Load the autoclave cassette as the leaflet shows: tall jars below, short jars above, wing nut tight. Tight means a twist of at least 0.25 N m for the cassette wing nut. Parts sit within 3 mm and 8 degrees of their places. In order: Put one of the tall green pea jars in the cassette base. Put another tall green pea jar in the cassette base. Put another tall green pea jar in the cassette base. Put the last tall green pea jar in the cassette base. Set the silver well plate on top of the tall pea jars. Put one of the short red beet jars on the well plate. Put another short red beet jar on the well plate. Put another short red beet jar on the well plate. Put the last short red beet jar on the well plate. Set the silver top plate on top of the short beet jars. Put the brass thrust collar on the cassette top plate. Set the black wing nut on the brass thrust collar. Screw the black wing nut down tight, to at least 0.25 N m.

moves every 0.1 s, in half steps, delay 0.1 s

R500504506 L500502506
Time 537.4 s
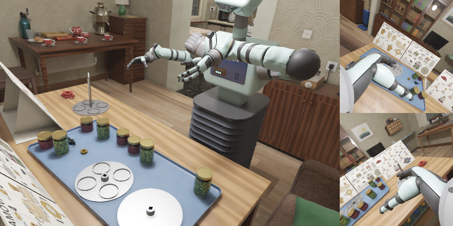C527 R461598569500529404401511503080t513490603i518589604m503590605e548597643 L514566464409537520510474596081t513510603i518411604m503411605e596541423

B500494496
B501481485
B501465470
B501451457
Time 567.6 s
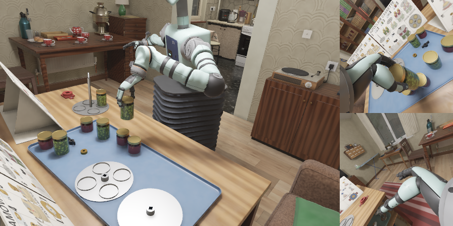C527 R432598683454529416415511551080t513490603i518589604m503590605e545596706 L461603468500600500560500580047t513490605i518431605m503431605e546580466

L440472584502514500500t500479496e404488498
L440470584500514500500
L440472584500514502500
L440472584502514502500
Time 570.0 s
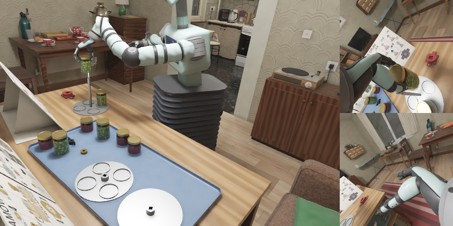C527 R432598683454529416415511551080t513490603i518589604m503590605e545596706 L393593560500600500591500542047t512491604i518432605m503431605e462573518

L504604500
L504604498
L504596498
L502584498
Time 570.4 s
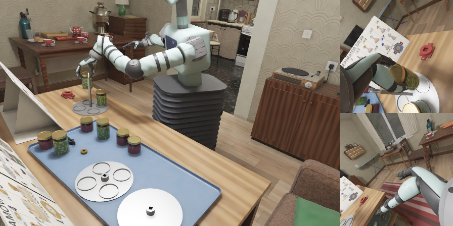C527 R432598683454529416415511551080t513490603i518589604m503590605e545596706 L392616560500600500591500542047t512491604i518432605m503431605e466586517

L502566498
L504546500
L504526500
L502510500
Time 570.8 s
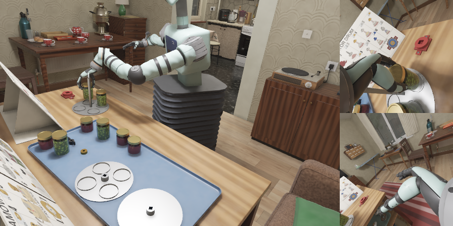C527 R432598683454529416415511551080t513490603i518589604m503590605e545596706 L393629560500600500591500542047t512491604i518432605m503431605e468593518

hold
L502498498
Lt502478497
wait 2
L504498498
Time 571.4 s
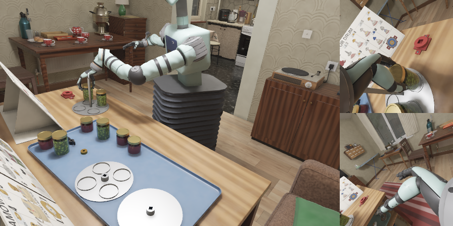C527 R432598683454529416415511551080t513490603i518589604m503590605e545596706 L392630560500600500591500542047t512491604i518432605m503431605e469594518

L504498496
hold
hold
hold
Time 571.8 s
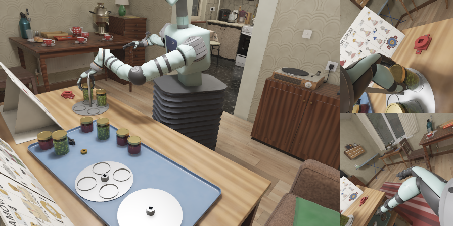C527 R432598683454529416415511551080t513490603i518589604m503590605e545596706 L393629560500600500591500542047t512491605i518432605m503431605e469594518

L502506500
L502512500498500500500
L500518498
L500520498
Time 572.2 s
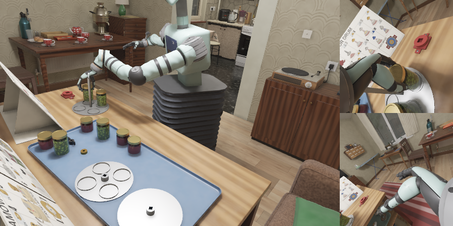C527 R432598683454529416415511551080t513490603i518589604m503590605e545596706 L393631560500600499591500542047t512491605i518432605m503431605e469594518

L502516498
L502512498
hold
hold
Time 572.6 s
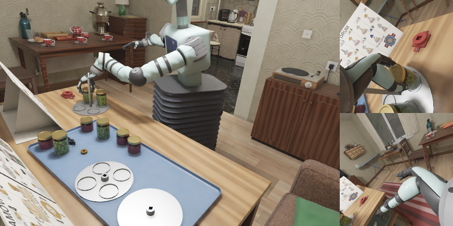C527 R432598683454529416415511551080t513490603i518589604m503590605e545596706 L392635560500600499591500542047t512491605i518432605m503431605e469596519

L502502500t501483498i500510499m501507499
Lt500494500i500503500m500502500
Lt500501500i500499500m500499500
Lt500501500i500499500
Lt500502500i500498500m500498500
Lt500502500i500498500m500498500
Lt500505500i500494500m500494500
Lt501509500i500490500m500490500
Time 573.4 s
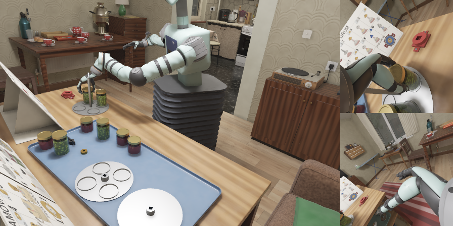C527 R432598683454529416415511551080t513490603i518589604m503590605e545596706 L392635560500600499591500542053t512494605i518429605m503429606e469596519

hold
Li500495500
hold
hold
L502484498
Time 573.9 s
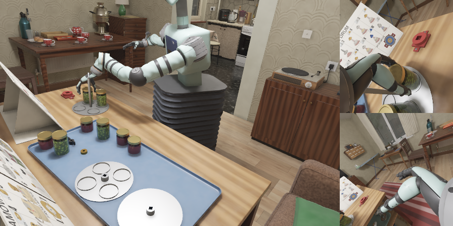C527 R432598683454529416415511551080t513490603i518589604m503590605e545596706 L392635560500600499591500542071t513503605i518419605m503419606e469596519

L502464498t500499500e490478494
L502444500e486468494
L502430498
L494426492502498500500
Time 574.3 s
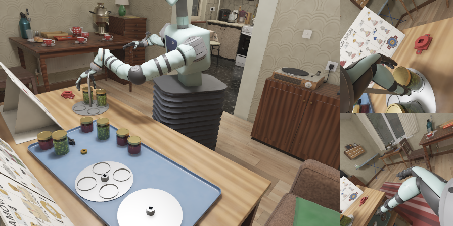C527 R432598683454529416415511551080t513490603i518589604m503590605e545596706 L392628560500600499591500542070t513502605i518419605m503419606e468592518

L484432480504494502500
L470450464506492504500
L458468448510488506500
L446488434514484508500
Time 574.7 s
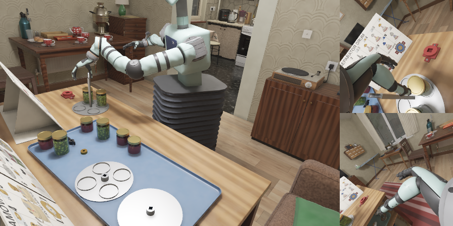C527 R432598683454529416415511551080t513490603i518589604m503590605e545596706 L388613556499600502589500545070t513502605i518419605m503419606e466585517

L440500424514482510500
L448506418514482512500
L464508416514482512500
L490508412514482512500
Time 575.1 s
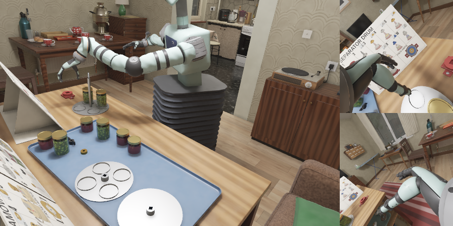C527 R432598683454529416415511551080t513490603i518589604m503590605e545596706 L376612540492599512583500556070t513502605i518419605m503419606e465582515

L512508406514482514500e532512438
L528508404514482514500e544518426
L540508402514482514500e552522426
L544508402514482512500e558522430
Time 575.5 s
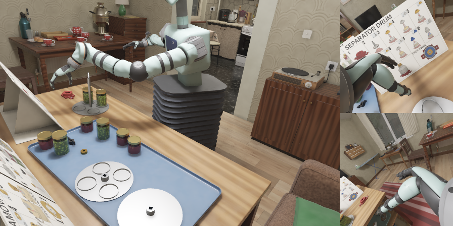C527 R432598683454529416415511551080t513490603i518589604m503590605e545596706 L376613521481596521574500567070t513502605i518419605m503419606e472585502

L544508404512482512500e560516438
L544510404512482514500
L544508404512480514500
L544508404510482514500
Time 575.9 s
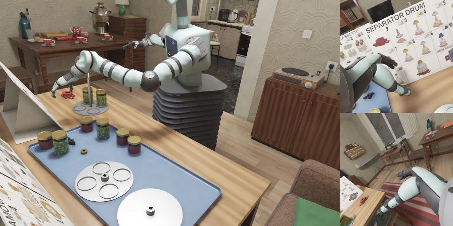C527 R432598683454529416415511551080t513490603i518589604m503590605e545596706 L385614499468591527564500577070t513502605i518419605m503419606e486590488

L544508404510482514500
L544510404510482514500
L544510404510482516500
L544508406508480516500e558498470
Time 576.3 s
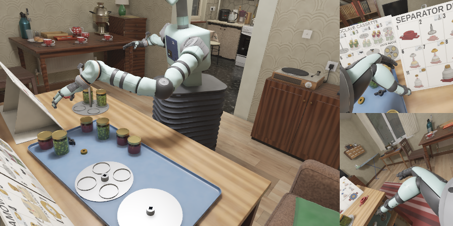C527 R432598683454529416415511551080t513490603i518589604m503590605e545596706 L394616478454584528553500585070t513502605i518419605m503419606e500593479

L544508406508480516500
L544510406508482516500
L542510408506482516500
L538516416504484516500
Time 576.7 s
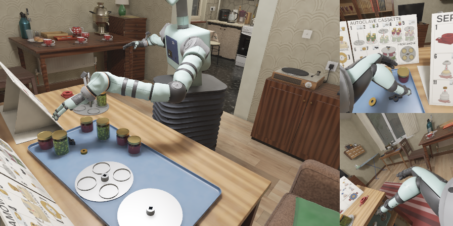C527 R432598683454529416415511551080t513490603i518589604m503590605e545596706 L403617457441576526540500592070t513502605i518419605m503419606e512593473

L532522430504486514500
L524524452504490510500
L516524470502492506500
L508516486
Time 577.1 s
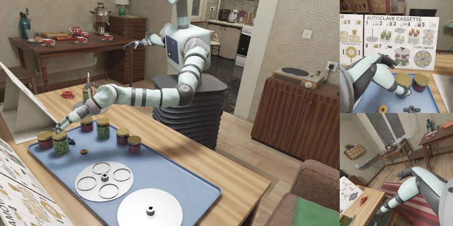C527 R432598683454529416415511551080t513490603i518589604m503590605e545596706 L409621442431569523531500595070t513502605i518419605m503419606e519595472

hold
hold
hold
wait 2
L500500504
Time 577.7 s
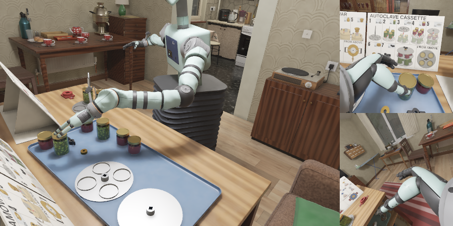C527 R432598683454529416415511551080t513490603i518589604m503590605e545596706 L410623440430568521529500596070t513502605i518419605m503419606e519596473

hold
L500502502
hold
hold
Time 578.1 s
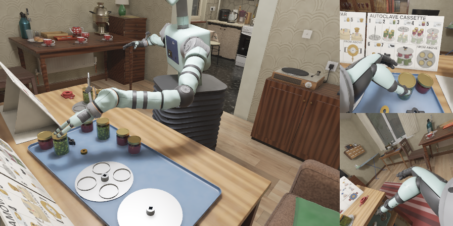C527 R432598683454529416415511551080t513490603i518589604m503590605e545596706 L410623440430568521529500596070t513502605i518419605m503419606e519596473

L492518504
L482536506
L478546506
L478548508
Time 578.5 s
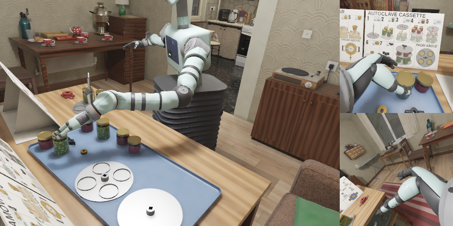C527 R432598683454529416415511551080t513490603i518589604m503590605e545596706 L408627441430568521529500596070t513502605i518419605m503419606e517598474

L484538506
L490526504
hold
L500504502
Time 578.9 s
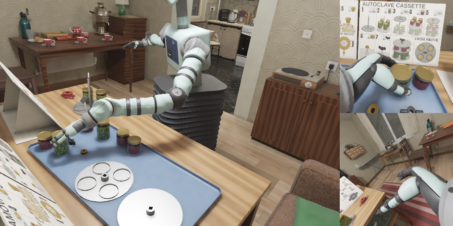C527 R432598683454529416415511551080t513490603i518589604m503590605e545596706 L404635442430568521529500596070t513502605i518419605m503419606e512602478

hold
L502500500500502500500
L502500500
hold
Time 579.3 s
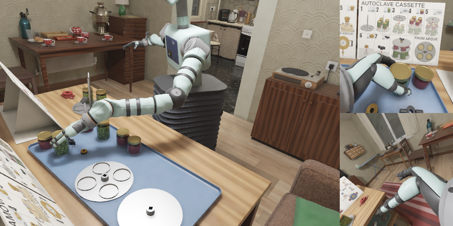C527 R432598683454529416415511551080t513490603i518589604m503590605e545596706 L404635442430568522530500595070t513502605i518419605m503419606e512601478

Lt500498500i500502500m500502500
Lt500492500i500508500m500508500
Lt500489500i500511500m500512500
Lt500489500i500511500m500512500
Lt500490500i500511500m500512500
Lt500501500i500501500m500502500
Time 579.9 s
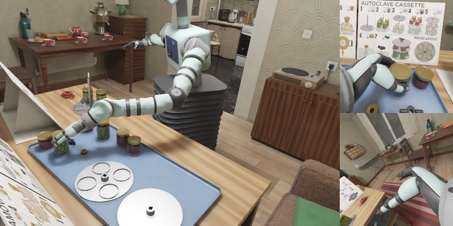C527 R432598683454529416415511551080t513490603i518589604m503590605e545596706 L404635442430568522530500595051t513493605i518429606m503429606e512601478

Lt500492500i500503500m500501499
Lt500483498i500507499m500503498
Lt501477497i499511498m500505498
L502492500t501480497i499512499m500506499
L502480500t501479497i499515498m501509499
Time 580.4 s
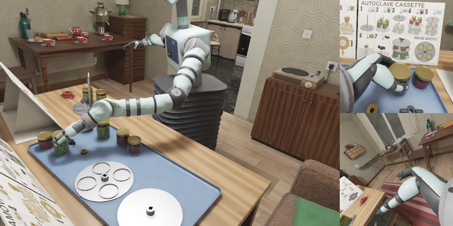C527 R432598683454529416415511551080t513490603i518589604m503590605e545596706 L404635442430568522530500595048t513491605i518430605m503430605e512601478

L500460500
L502440502i500515498e506470482
L502418502e506462478
L502408504e502460480
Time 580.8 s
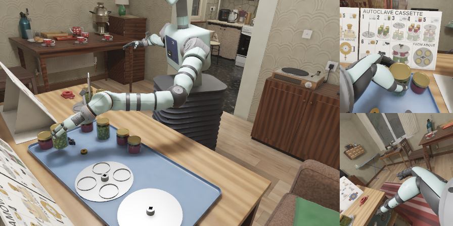C527 R432598683454529416415511551080t513490603i518589604m503590605e545596706 L404625442430568522530500596048t512491605i517431605m504431605e513598475

L500414512500504500500e500462482
L498428524500508500500e500466486
L494454544500516500500t503479496m500509498e500478492
L490476564500522500500e498490496
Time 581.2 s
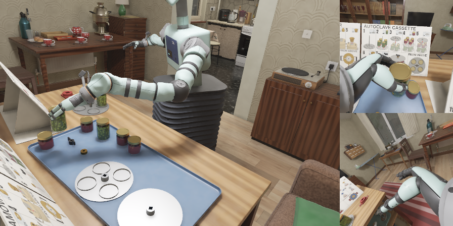C527 R432598683454529416415511551080t513490603i518589604m503590605e545596706 L403608446431568524534500594048t512491605i518431605m504431605e513591472

L486502582500528500500e496502502
L484518592500534500500e494510506
L484524596500536500500e490512508
L484526598500536502500e486512510
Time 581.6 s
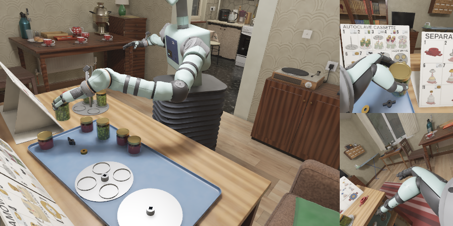C527 R432598683454529416415511551080t513490603i518589604m503590605e545596706 L400609464439569539554500584048t513491604i518431605m503431605e513591472

L482526600502534502500
L482526600502534500500
L482526600500536500500
L482524598500536500500
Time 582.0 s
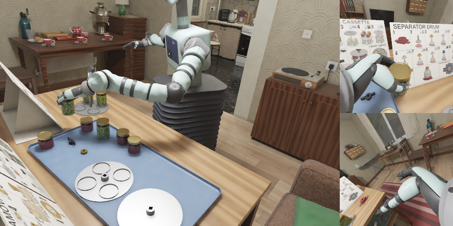C527 R432598683454529416415511551080t513490603i518589604m503590605e545596706 L396615486451568554574500568048t513491604i517431605m503431605e509595475

L482524598500534500500
L484524598500534500500
L484524598500536500500
L482526598502536500500
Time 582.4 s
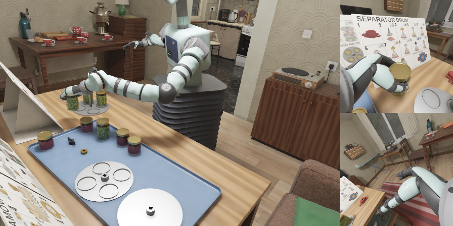C527 R432598683454529416415511551080t513490603i518589604m503590605e545596706 L392621511469569566590500543048t513491604i517431605m503431605e500599482

L482524598502534500500
L482524594500532500500
L486524582500528502500
L490524564500522502500
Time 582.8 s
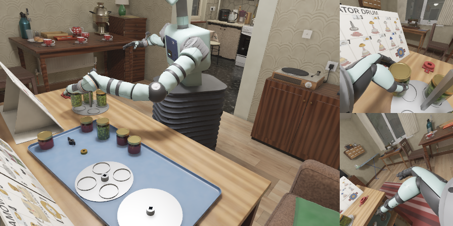C527 R432598683454529416415511551080t513490603i518589604m503590605e545596706 L388626530484568571598500522048t513491604i517431605m503431605e492601489

L494522540500514500500
L498518522500508500500
L500510508
hold
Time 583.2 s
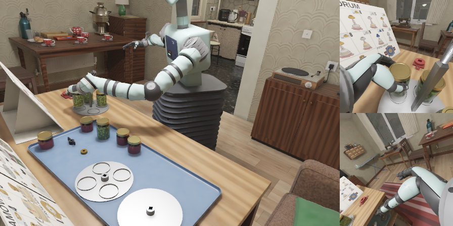C527 R432598683454529416415511551080t513490603i518589604m503590605e545596706 L387630538491568572599500512048t513491604i517431605m503431605e487603496

L502500498
hold
hold
hold
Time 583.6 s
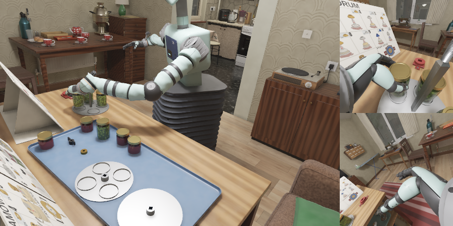C527 R432598683454529416415511551080t513490603i518589604m503590605e545596706 L387630538491568572599500513048t513491604i517431605m503431605e487603497

L504500498
L504500496
hold
hold
Lt503479497i500514498
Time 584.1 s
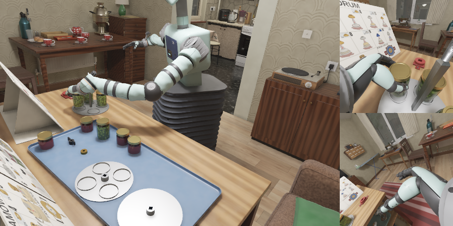C527 R432598683454529416415511551080t513490603i518589604m503590605e545596706 L387630538491568572599500513048t513491604i517431605m503431605e487603496

hold
L502502500
L504506500
L506512500
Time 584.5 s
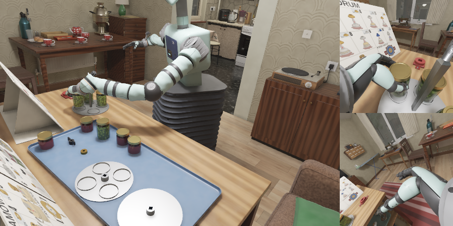C527 R432598683454529416415511551080t513490603i518589604m503590605e545596706 L387631538491568572599500513048t514491604i518431605m503431605e487603496

L504516502
L504516500500500502500
L502514500
L502510500
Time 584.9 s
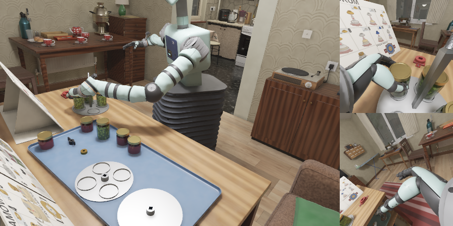C527 R432598683454529416415511551080t513490603i518589604m503590605e545596706 L387634538490568572599500513048t514491604i518431605m503431605e488605497

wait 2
L502500500t501484498i500510499m500506499
Lt500494500i500503500m500502500
Lt500501500i500499500m500499500
Lt500501500i500499500m500499500
Lt500501500i500498500m500498500
L502502498t500502500i500498500m500498500
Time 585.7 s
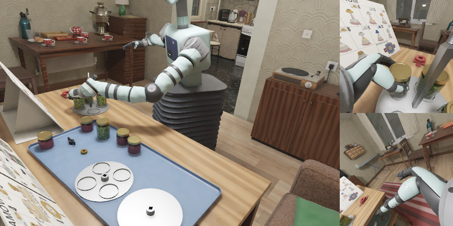C527 R432598683454529416415511551080t513490603i518589604m503590605e545596706 L387635538490568572599501513052t513494604i518429605m503429605e488606498

Lt500506500i500494500m500494500
Lt500510500i500490500m500490500
Lt500507500i500492500m500492500
hold
hold
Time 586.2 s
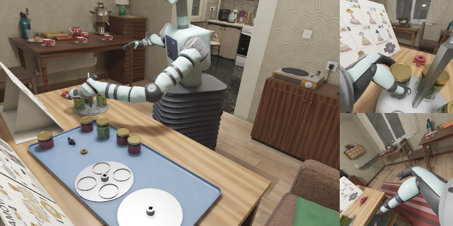C527 R432598683454529416415511551080t513490603i518589604m503590605e545596706 L387635538490568572599501513070t513502604i518420605m503420605e488606498

hold
L502486494
L504470488
L508460476500494500500
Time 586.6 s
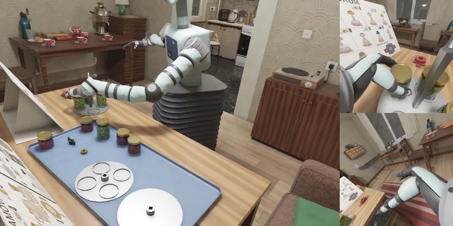C527 R432598683454529416415511551080t513490603i518589604m503590605e545596706 L387633537490568572599501513070t513503604i518419605m503420605e488605497

L514458460500488500500
L520458444500484500500
L526460430500478500500
L534466422498472500500
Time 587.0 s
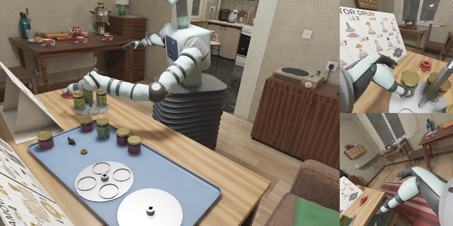C527 R432598683454529416415511551080t513490603i518589604m503590605e545596706 L390624527483569571597501523070t513503604i518419605m503420605e492601490

L544476420498470500500
L554484424500468500500
L562490428500466498500
L568496432500468498500
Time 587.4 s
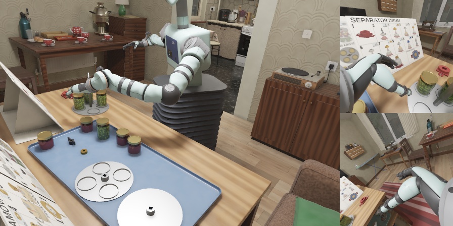C527 R432598683454529416415511551080t513490603i518589604m503590605e545596706 L402618508465570562587501549070t513503604i518419605m503420605e510598476

L574500434500468500500
L576502436500466500500
L576502436500466498500
L576502436500466498500
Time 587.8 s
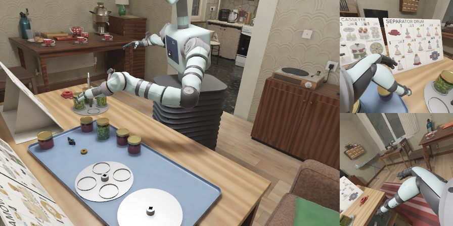C527 R432598683454529416414511551080t513490603i518589604m503590605e545596706 L415618495452570553574501567070t513503604i518419605m503420605e524597472

L576504436498466498500
L576504436498466498500
L574506438500468498500
L566512444500470500500
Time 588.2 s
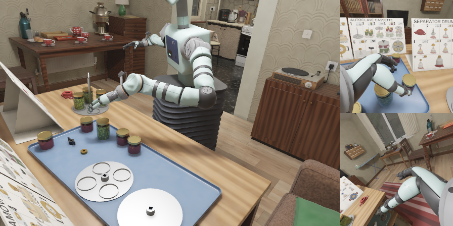C527 R432598683454529416414511551080t513490603i518589604m503590605e545596706 L432618480440570539555501584070t513503604i518419605m503420605e542595470

L554518454500474500500
L538522468500482498500
L524524480500490498500
L512516490500494498500
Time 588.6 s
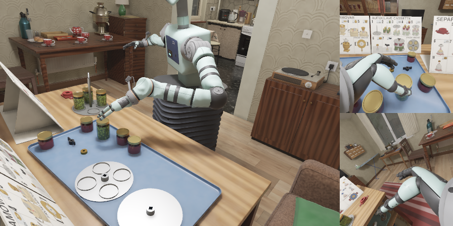C527 R432598683454529416415511551080t513490603i518589604m503590605e545596706 L442621471435571529541500591070t513503604i518419605m503420605e553596472

L504508496
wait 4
L502502502
hold
L500502502
hold
